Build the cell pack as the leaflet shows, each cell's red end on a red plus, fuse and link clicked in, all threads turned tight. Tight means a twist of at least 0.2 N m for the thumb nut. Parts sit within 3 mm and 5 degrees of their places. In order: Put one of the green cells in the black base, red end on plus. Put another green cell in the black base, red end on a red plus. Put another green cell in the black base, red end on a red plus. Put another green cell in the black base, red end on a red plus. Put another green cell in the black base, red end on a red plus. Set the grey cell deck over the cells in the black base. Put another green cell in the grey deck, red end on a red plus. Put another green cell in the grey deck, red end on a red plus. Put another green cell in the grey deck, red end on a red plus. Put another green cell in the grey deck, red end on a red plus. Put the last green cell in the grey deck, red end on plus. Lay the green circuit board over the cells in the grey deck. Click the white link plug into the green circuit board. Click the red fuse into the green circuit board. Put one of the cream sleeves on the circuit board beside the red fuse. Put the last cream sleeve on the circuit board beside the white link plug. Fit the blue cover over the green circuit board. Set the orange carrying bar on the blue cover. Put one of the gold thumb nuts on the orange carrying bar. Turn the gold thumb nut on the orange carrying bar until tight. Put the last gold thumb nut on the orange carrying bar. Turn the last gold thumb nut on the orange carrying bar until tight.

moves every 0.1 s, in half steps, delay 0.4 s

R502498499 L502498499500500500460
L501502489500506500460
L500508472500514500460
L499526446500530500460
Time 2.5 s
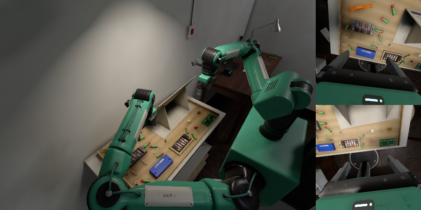C542 R567646430501600500562499579110e641605485 L491668380501600500562500578110e471626290

L497552424500550500460
L496570414500566500479
L498574413500574500500
L502574415500578500500e521546412
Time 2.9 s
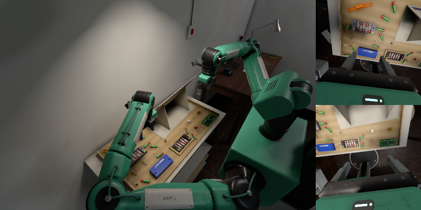C542 R567646430501600500562500579110e641605485 L491670376501600500568500573058e471627288

L507572418498580501500e526536416
L513570422498580501500
L516574422500580500500
L516578422500576500500
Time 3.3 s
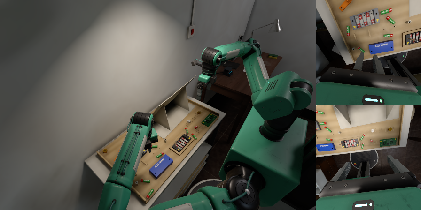C542 R567646430501600500562499579110e641605485 L490682361501600500592499539027e473638270

L515582418498572501500
L512572430498558501500
L508556454500538500500
L505534478500520500500
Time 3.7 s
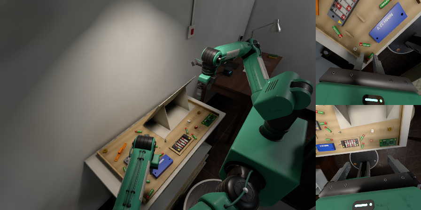C542 R567646430501600500562500579110e641605485 L492700342500600500597500475027e480647252

L504514492
L502500499
hold
hold
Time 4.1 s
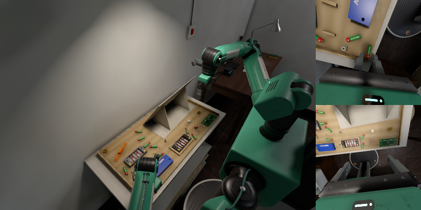C542 R567646430501600500562499579110e641605485 L494715329500600500581500442027e489653237

hold
hold
L503496500
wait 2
L501502502
L503516503
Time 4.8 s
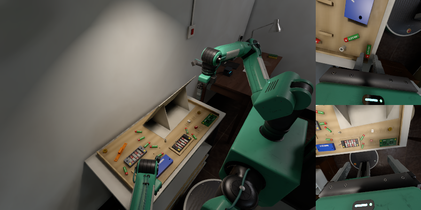C542 R567646430501600500562499579110e641605485 L494716328500600500580500440027e490653236

L505532503500496500500
L504542502
L503538500
L503522500
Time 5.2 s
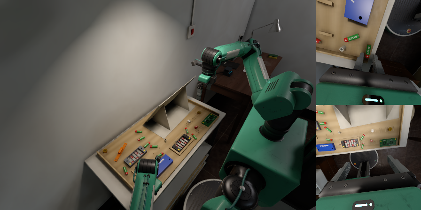C542 R567646430501600500562499579110e641605485 L495716329500600500580500440027e490653236

L503506500
hold
hold
L502498499500500500483
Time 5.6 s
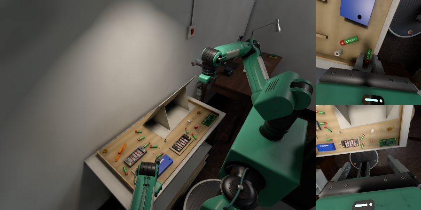C542 R567646430501600500562499579110e641605485 L495723329500600500581500442027e489655238

hold
hold
hold
hold
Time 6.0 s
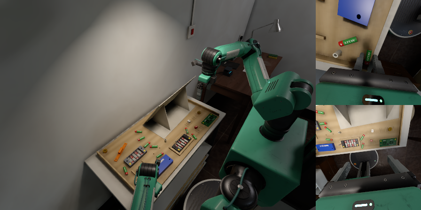C542 R567646430501600500562499579110e641605485 L495724329500600500581500442027e489655238

L503498500500500500497
L503498500500500500497
L503498500500500500505
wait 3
L501476502
L503450503
Re500502503 L509420511e492478509
L515402524e482470523
L523404543
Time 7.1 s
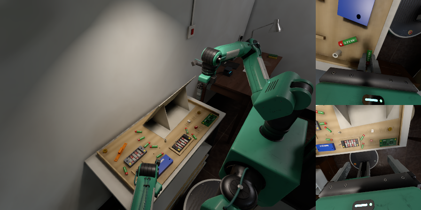C542 R567646430501600500562499579110e641605485 L495724329501600500581500442013e489655238

L533426558
L544448581500496500500
L550466594500488500500
L550478588500476500500
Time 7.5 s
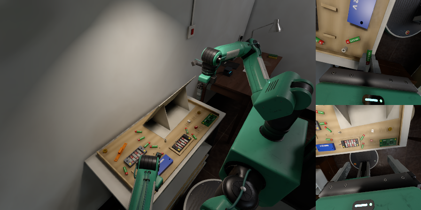C542 R567646430501600500562499579110e641605485 L496712331500600500581500442013e487651239

L550484578501466502500
L558494582503452500500e471476621
L567502593503440500500e475474635
L570506600502432499500e486478649
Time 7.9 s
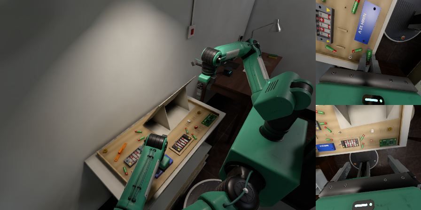C542 R567646430501600500562499579110e641605485 L504698347500600500584500445013e476645260

L573510603502426499500
L573512603502424499500
L572516602503426500500
L570524600503428500500e530500639
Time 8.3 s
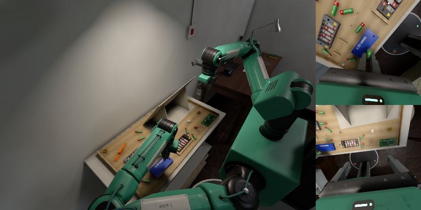C542 R567646430501600500562499579110e641605485 L516696365500600500597500476013e469640286

L569538596503430500500e537506628
L557554580503440500500
L544568562502450499500
L525564536502464499500
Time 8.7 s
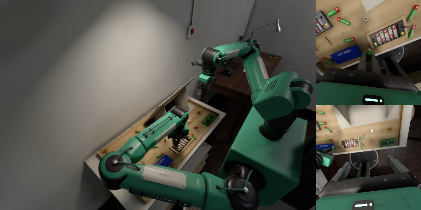C542 R567646430501600500562499579110e641605485 L531699388500600499596500529013e470637319

L511554517502478499500
L501532504503488500500
hold
hold
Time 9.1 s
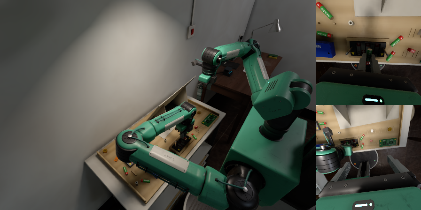C542 R568646430501600500562500579110e641605485 L544710405500600499574501567013e478641342

hold
hold
L500498497
L499498496
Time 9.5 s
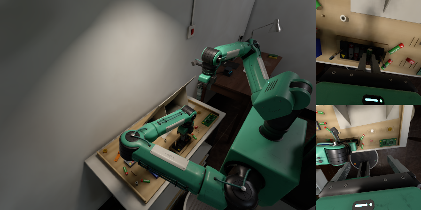C542 R567646430501600500562500579110e641605485 L545718408500600500566500575013e479646346

hold
L499498496
hold
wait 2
L502508496
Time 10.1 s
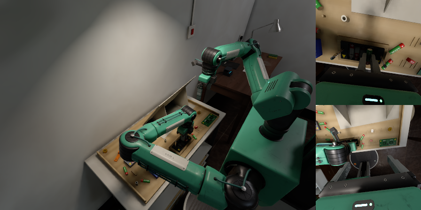C542 R567646430501600500562500579110e641605485 L545718408500600500566500575013e479646345

L502518493
L502524493500502500500
L502524496
L500514497
L500504497
hold
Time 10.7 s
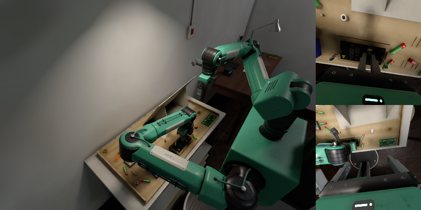C542 R567646430501600500562500579110e641605485 L545719407500600500566500575013e479647345

hold
L502498499500500500510
L502498499500500500507
hold
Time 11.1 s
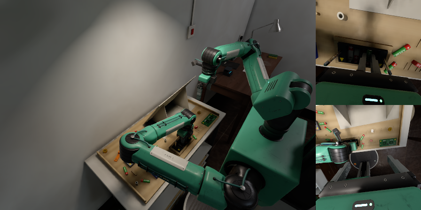C542 R567646430501600500562500579110e641605485 L545723407500600500567500575013e478649345

hold
hold
hold
hold
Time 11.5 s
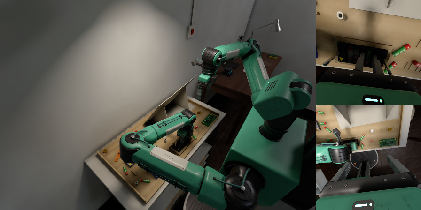C542 R567646430501600500562500579110e641605485 L545723407500600500567500574020e479649345

R511502507500502500500 L500474497500500500507
R523510518500508500500 L502448499e498468494
R537532532500522500500 L503418503500510500500e501450494
R549556543501538502500 L505400506500524500500e505444496
R562574553501554502500 L506408513500530500500
R567578556500566500500e597562513 L509434521498534501500
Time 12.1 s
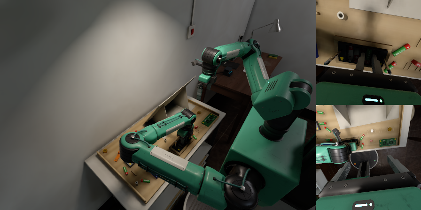C542 R568646431501600500562500578110e642606486 L545721407500600500567500574027e479648345

R571578558500568500500e604566507 L514474538498538501500
R575574555500562500500e607574500 L520506559500542500500
R573572551500544500500e600580492 L523520575500548500500
R568568545500526500500e594576484 L525522580500550500500
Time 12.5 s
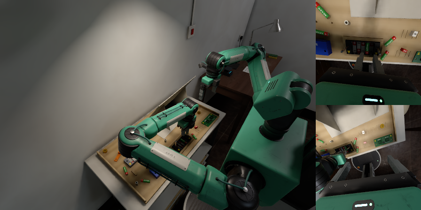C542 R576655438500600500577500564110e656615489 L546705408500600500574500567027e479637345

R552556532 L521538566500544500500
R534540519503502500500 L514554545500534500500
R514522507 L506560523502520499500
R503504500502500499500 L502552509503508500500
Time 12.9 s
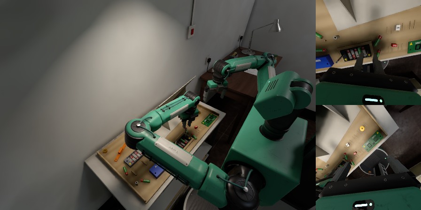C542 R594674452500600499598500520110e679630489 L550702421500600500593500538027e485638355

L500530500
L500510497
hold
hold
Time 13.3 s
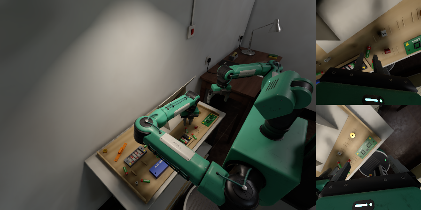C542 R602683458500600500599500515110e690640486 L553710432500600499599500514027e491646364

hold
hold
R499498496
R501496494
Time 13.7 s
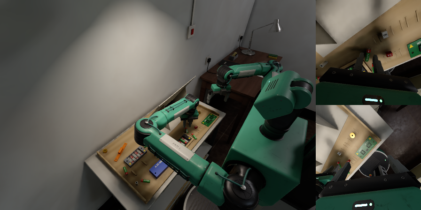C542 R602683458500600500599500515110e690640486 L553716432500600500599500512027e491648364

hold
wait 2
L502514499
L502530499
L500540497
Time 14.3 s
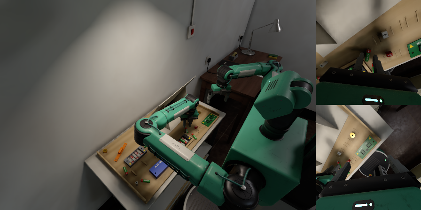C542 R602683457500600500599500515110e689640486 L553716432500600500599500512027e491648364

L500536497
L500522497e501510504
Le503500503
R500498497
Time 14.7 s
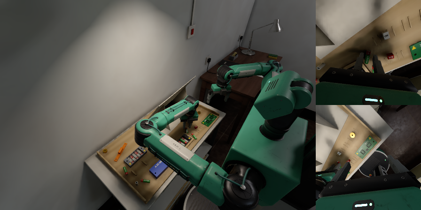C542 R602683457500600500599500515110e689640486 L553720432500600500599500512027e491650365

hold
L500498497500500500483
hold
hold
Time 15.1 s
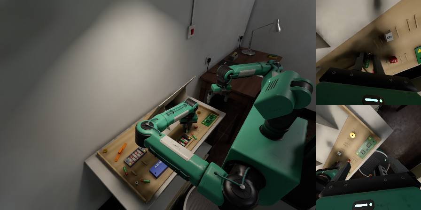C542 R602683457500600500599500515110e689640486 L553725432500600500599500512027e492652365

hold
hold
L502498499500500500496
hold
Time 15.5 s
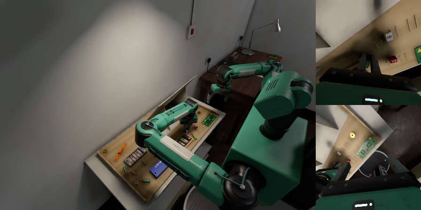C542 R602683457500600500599500515110e689640486 L553725432500600500599500512013e492652365

L500498497
hold
L500494497500504500500
L500478497500516500500
L497460497500530500500
L492444496500552500500
L485438492500570500500
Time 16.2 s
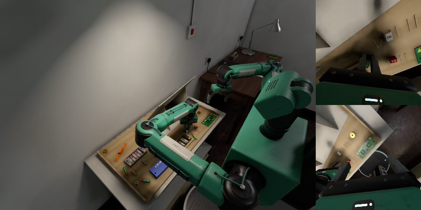C542 R602683457500600500599500515110e689640486 L553725432500600500599500512013e492652365

L472446485500580500500e482472476
L459460479500584500500e476480468
L454478473500584500500e471490459
L456492466498586501500
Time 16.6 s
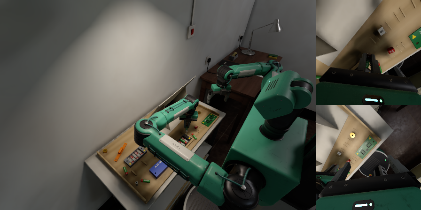C542 R602683457500600500599500515110e689640486 L552716432500600500599500483013e491649364

L464500457498584501500
L473500449500586500500
L482506444500584500500
L488508442498584501500e478506461
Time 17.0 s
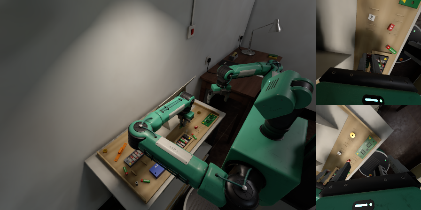C542 R602683457500600500599500515110e689639486 L544709427500600501571500429013e486644357

L495510441497584500500e480500460
Re497496500 L501512439497584500500
L510514434500582500500
L517514436500578500500
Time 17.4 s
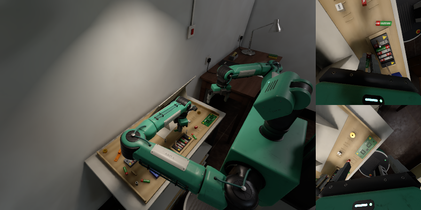C542 R602683457500600500599500515110e689640486 L539710418500600501523501403013e480646347

L516526448500562500500
L512528467500542500500
L506518485500522500500
L502506493
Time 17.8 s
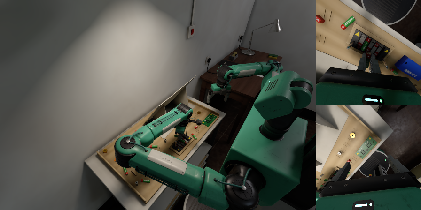C542 R602683458500600500599500515110e690639486 L539712406500600500463500407013e476646339

hold
hold
L502508499500500500500
L502520499
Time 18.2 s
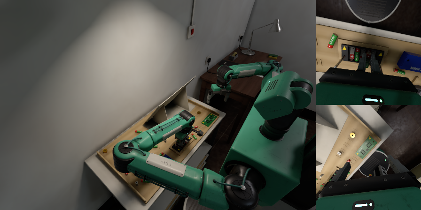C542 R602683457500600500599500515110e690639486 L541717398500600500434500425013e474649336

L500524497
L500522497500502500500
L500512497
hold
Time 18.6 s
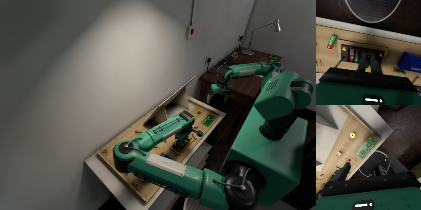C542 R602683457500600500599500515110e690639486 L541718398500600500433500425013e474650336

hold
L500498497500500500510
L500500497500500500507
hold
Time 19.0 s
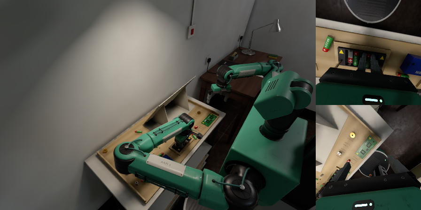C542 R602683457500600500599500515110e690639486 L542723398500600500433500426013e474653336

hold
hold
hold
hold
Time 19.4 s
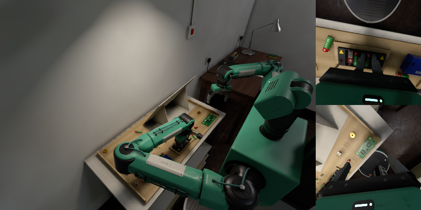C542 R602683457500600500599500515110e690639486 L542723398500600500433500426020e474653336

L506478501
L512458505500494500500
L526446515501470502500
L540446524501446502500
L552464519500434500500e523480549
L558484514502430499500e527488551
L555498519502428499500e532498554
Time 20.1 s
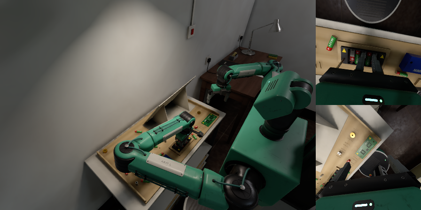C542 R602683457500600500599500515110e690639486 L543719399500600500434500425020e475651337

L551506530500428500500e535504557
L543510545500430500500
L535512551502434499500
L525516542502448499500
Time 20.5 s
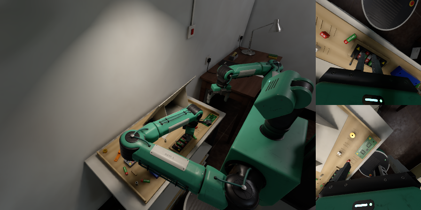C542 R602683457500600500599500515110e690639486 L553711403500600500473500404020e480646347

L516518528503466500500
L507512515501484502500
hold
hold
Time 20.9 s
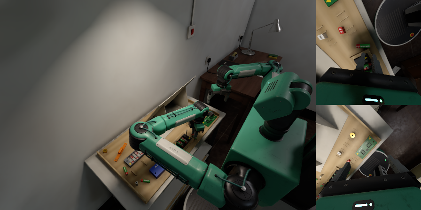C542 R602683458500600500599500515110e689640486 L562713412500600499524499403020e487648359

L500498497502500499500
hold
L500500497500500500540
L500500497500500500540
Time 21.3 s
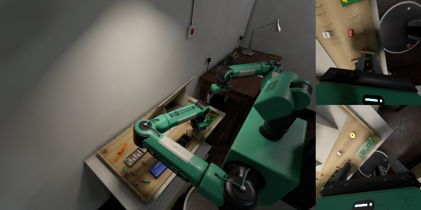C542 R602683457500600500599500515110e689640486 L564716417500600500539500408020e490649363

L500498497500500500540
L500498497500500500523
hold
hold
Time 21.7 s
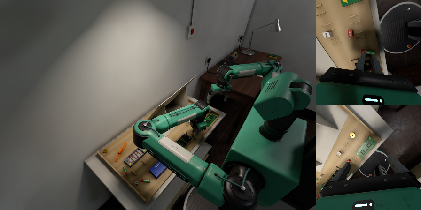C542 R602683457500600500599500515110e689640486 L564716417500600500539500408020e490650363

L500500497
L499512498
L499526498
L500532497
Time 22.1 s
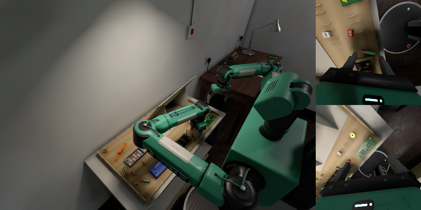C542 R602683457500600500599500515110e689640486 L564716416500600500539500408064e490650363

L500530497
L500518497
hold
hold
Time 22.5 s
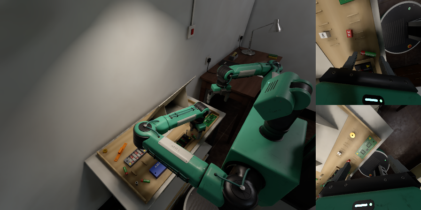C542 R602683457500600500599500515110e689640486 L564720417500600500539500408064e490651363

hold
L500498497500500500480
hold
hold
hold
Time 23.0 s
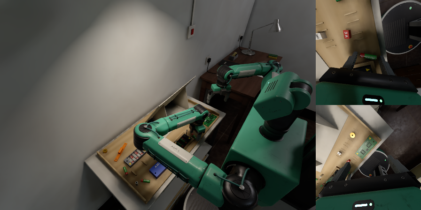C542 R602683457500600500599500515110e689640486 L564723416500600500539500408064e490654363

hold
L499498498500500500495
hold
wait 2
L500478497
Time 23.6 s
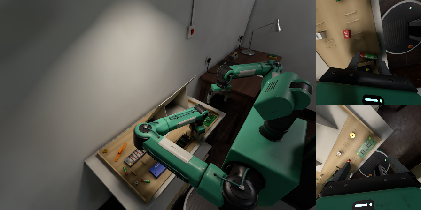C542 R602683457500600500599500515110e689640486 L564723416500600500539500408049e490654363

L500452497502496499500
L498420494503484500500e496450493
L491402489500470500500
L483402483500458500500
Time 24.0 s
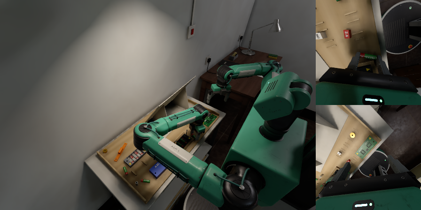C542 R602683457500600500599500515110e689640486 L564723416500600499539499408048e490654363

L474422478500452500500
L460454468500458500500
L451484463500468500500
L446512464500482500500
